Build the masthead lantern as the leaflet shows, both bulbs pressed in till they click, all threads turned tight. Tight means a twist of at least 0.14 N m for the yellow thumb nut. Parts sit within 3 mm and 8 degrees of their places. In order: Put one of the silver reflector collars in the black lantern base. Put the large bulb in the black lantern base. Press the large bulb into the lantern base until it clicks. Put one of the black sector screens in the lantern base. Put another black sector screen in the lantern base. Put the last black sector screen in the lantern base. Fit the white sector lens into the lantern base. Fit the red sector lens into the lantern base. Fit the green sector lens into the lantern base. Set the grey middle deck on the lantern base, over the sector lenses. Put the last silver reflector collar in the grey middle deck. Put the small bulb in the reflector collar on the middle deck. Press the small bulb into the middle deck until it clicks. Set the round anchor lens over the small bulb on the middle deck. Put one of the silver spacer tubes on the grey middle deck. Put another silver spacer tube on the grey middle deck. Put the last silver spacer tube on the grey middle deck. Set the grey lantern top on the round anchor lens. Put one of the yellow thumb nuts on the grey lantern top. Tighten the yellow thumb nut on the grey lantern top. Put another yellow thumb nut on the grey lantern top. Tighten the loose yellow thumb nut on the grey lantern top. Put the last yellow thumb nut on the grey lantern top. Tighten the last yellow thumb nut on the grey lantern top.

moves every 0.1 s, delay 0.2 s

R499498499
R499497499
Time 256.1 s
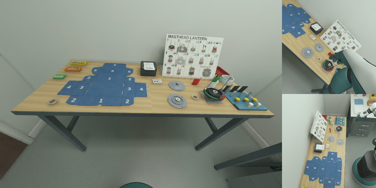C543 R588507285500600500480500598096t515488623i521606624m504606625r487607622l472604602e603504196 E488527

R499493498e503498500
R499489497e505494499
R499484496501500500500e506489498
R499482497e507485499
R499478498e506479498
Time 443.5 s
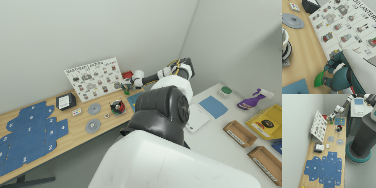C554 R462668382491600500406491533015t515532625i524562626m506562626r490540566l479539560e546576340 E431554

R499496497503484499500
R498496497503484499500
R497497497503482499500
R496497497504475500500
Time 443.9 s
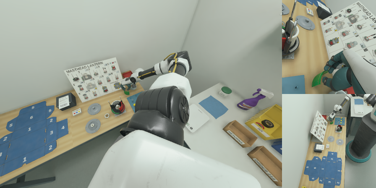C554 R462667383492600503401491511015t515532625i524562626m506562626r490540566l479539560e542571345 E431554

R496496497505470500500
R496496498506464501500
R497496499506461502500
R497496499506459503500
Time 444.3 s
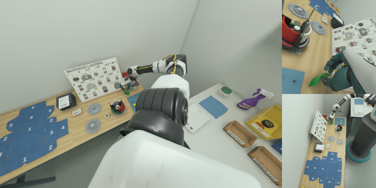C554 R461666382491599506403492479015t515532625i524562626m506562626r490540566l479539560e540576344 E431554

R497496498506460504500
R498497498505466503500
R499497498503474502500
R500498498502485501500
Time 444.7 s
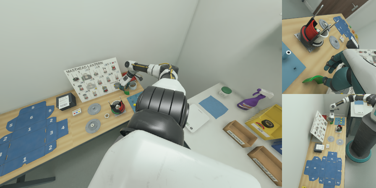C554 R459665382483598507428492431015t515532625i524562626m506562626r490540566l479539560e530589342 E431554

hold
R501498499500499500500
hold
hold
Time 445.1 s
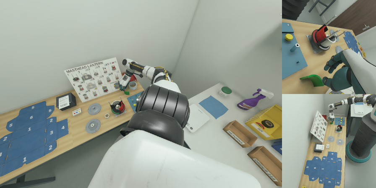C554 R459665382479598505447493416015t515532625i524562626m506562626r490540566l479539560e524593341 E431554

R500510499501499500500t500497500i500503500m500503500
R500521499
R499527498
R499524499
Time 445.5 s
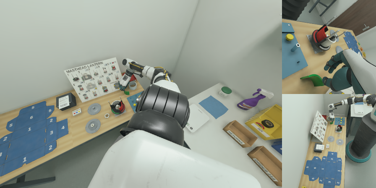C554 R459666382479598505448493415017t515531625i524562626m506563626r490540566l479539560e522594341 E431554

R500514498
R500505498
hold
hold
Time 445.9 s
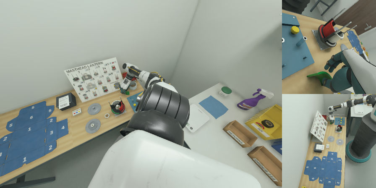C554 R459676382478597505448493415021t515529625i524565626m506565626r490540566l479539560e515600338 E431554

hold
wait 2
R501497498
hold
R501497498
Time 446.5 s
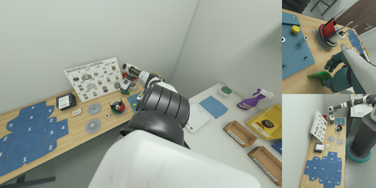C554 R459676382478597505448493415021t515529625i524565626m506565626r490540566l479539560e515600338 E431554

hold
hold
R500498498t500507500i500494500m500494500
hold
